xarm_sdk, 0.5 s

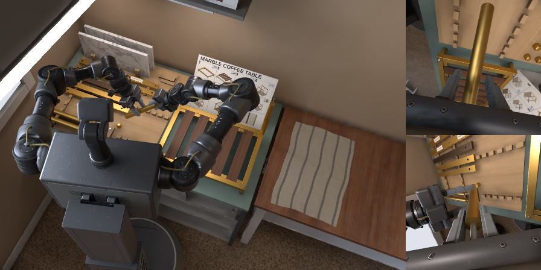R 519 -67 302, 15 62 -77, -14 -76 -64, 25. L 536 7 226, -11 -41 -91, 97 -25 0, 45. Base. Camera -477 -314 1849, 49 1 -87, 11 -99 5
right.set_servo_cartesian([518.9, -66.8, 302.5, -140.2, -1.7, -11.8])
right.set_gripper_position(196)
left.set_servo_cartesian([535.6, 6.6, 225.9, 180.0, 25.0, 75.4])
left.set_gripper_position(349)
base.move(0.0, 0.0, 0.0)

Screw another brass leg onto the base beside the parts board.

right.set_servo_cartesian([541.4, -87.5, 296.5, -144.7, -6.9, 4.5])
right.set_gripper_position(2)
left.set_servo_cartesian([544.0, 103.1, 221.9, 180.1, 14.1, 75.7])
left.set_gripper_position(253)
